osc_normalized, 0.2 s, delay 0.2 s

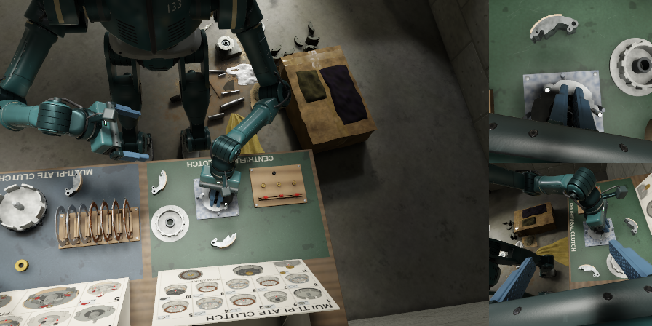R 422 -50 1108, -8 74 -67, 99 12 2, 110. L 540 141 865, 43 -13 -89, -28 -96 1, 9. Base. Camera 870 35 2036, -35 17 -92, 13 98 13

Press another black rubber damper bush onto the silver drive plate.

[0.000, 0.000, 0.000, 0.000, 0.000, 0.000, -1.00, 0.000, 0.001, 0.062, 0.000, 0.000, 0.000, 0.99, 0.000, 0.000, 0.000]
